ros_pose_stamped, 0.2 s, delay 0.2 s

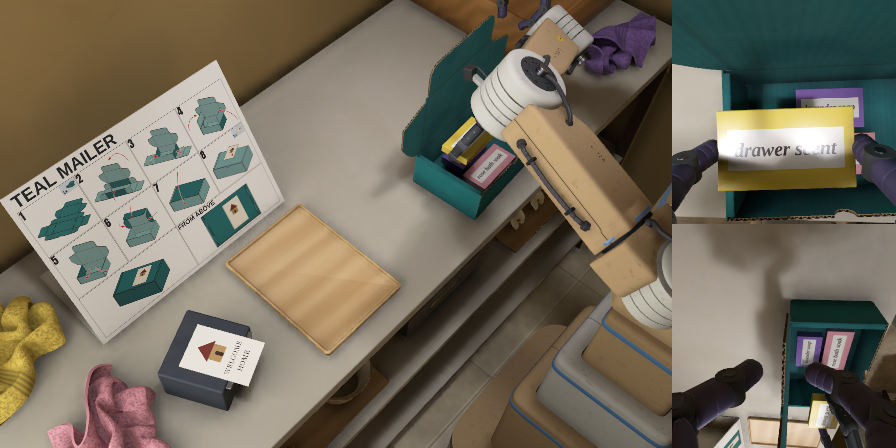R 541 -174 226, 3 34 -94, -100 -2 -4, 29, tips 0 -23 146, 0 22 146. L 455 47 129, 33 2 -94, 5 -100 0, 88, tips 0 54 146, 0 -51 147. Base. Camera 6 889 1150, 39 -43 -81, -73 -69 1
right_pose: {position: {x: 0.5405, y: -0.1737, z: 0.2257}, orientation: {x: -0.704, y: 0.688, z: 0.111, w: 0.134}}
right_gripper: {position: 0.0290}
right_thumb: {thumb_x: 0.0000, thumb_y: -0.0231, thumb_z: 0.1460}
right_index: {index_x: 0.0000, index_y: 0.0225, index_z: 0.1463}
left_pose: {position: {x: 0.4549, y: 0.0474, z: 0.1285}, orientation: {x: -0.985, y: -0.026, z: -0.169, w: 0.005}}
left_gripper: {position: 0.0883}
left_thumb: {thumb_x: 0.0000, thumb_y: 0.0541, thumb_z: 0.1462}
left_index: {index_x: 0.0000, index_y: -0.0508, index_z: 0.1466}
base: {forward: 0.0000, left: 0.0000, turn_left: 0.000}

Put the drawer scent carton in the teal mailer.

right_pose: {position: {x: 0.5403, y: -0.1746, z: 0.2255}, orientation: {x: -0.704, y: 0.688, z: 0.111, w: 0.134}}
right_gripper: {position: 0.0295}
right_thumb: {thumb_x: 0.0000, thumb_y: -0.0232, thumb_z: 0.1462}
right_index: {index_x: 0.0000, index_y: 0.0228, index_z: 0.1464}
left_pose: {position: {x: 0.4564, y: -0.0110, z: 0.1052}, orientation: {x: -0.985, y: -0.025, z: -0.172, w: 0.002}}
left_gripper: {position: 0.0733}
left_thumb: {thumb_x: 0.0000, thumb_y: 0.0404, thumb_z: 0.1461}
left_index: {index_x: 0.0000, index_y: -0.0277, index_z: 0.1454}
base: {forward: -0.0002, left: 0.0000, turn_left: 0.000}
